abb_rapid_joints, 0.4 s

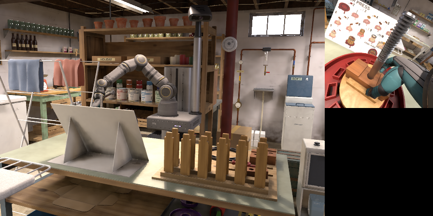R joints 85 41 49 97 12 35 -44, 465 -254 137, 4 33 -94, 99 -13 -1, 57, tips 13 4 104, 20 74 105, 5 74 105. Torso joints 584. Base. Camera 1756 636 461, -92 -36 -17, -37 93 1
MoveAbsJ [84.7,41.2,49.1,96.7,12.0,35.2,-43.6], vmax, fine, tool0;
g_MoveTo 57.1;
Set_thumb [12.5,4.5,104.4];
Set_index [20.2,74.0,105.4];
Set_middle [5.1,74.4,105.2];
Set_torso [583.7];
Set_base [0.0,0.0,0.0];

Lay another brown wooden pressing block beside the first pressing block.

MoveAbsJ [74.0,44.0,44.8,77.9,8.7,45.9,-35.9], vmax, fine, tool0;
g_MoveTo 56.7;
Set_thumb [12.7,4.2,104.4];
Set_index [20.3,73.8,105.4];
Set_middle [5.0,74.4,105.2];
Set_base [-0.1,0.1,0.0];
